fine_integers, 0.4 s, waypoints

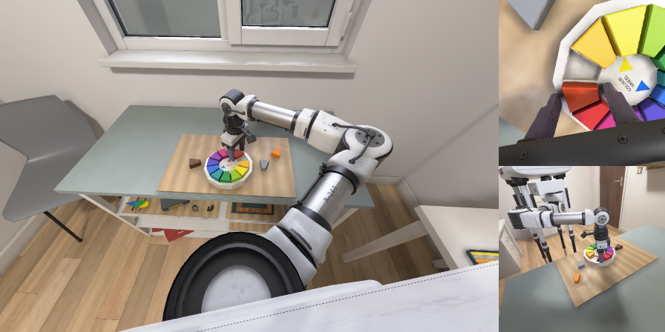R 711 -39 52, 0 0 -100, -73 68 0, 58. Camera 244 -12 554, 61 -10 -79, -16 -99 0
71139,-3883,5167,12526,-28804,-62,5827

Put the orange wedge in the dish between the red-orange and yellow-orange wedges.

71130,-4176,7163,12531,-28824,-57,5827
